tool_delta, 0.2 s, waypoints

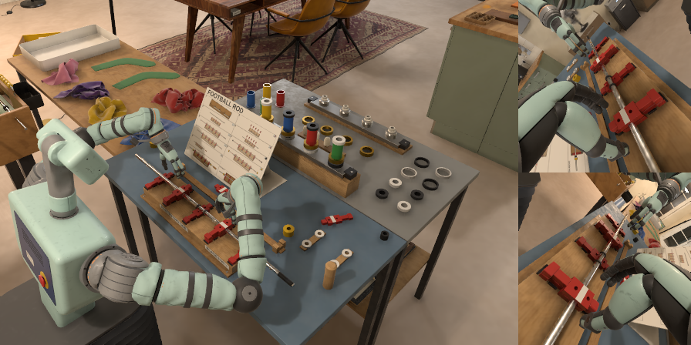R -101 976 966, 3 100 2, -65 0 76, 55, tips 12 6 104, 18 73 105, 3 74 105. L -307 968 1177, 1 100 1, -78 0 62, 56, tips 12 -6 104, 18 -74 105, 4 -74 105. Base. Camera 1089, 0 64 77, 100 0 0

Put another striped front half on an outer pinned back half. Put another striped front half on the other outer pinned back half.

R468472483500500508501t500499500i500500500m500500500 L475537487500500481501t500500500i500499500m500500500
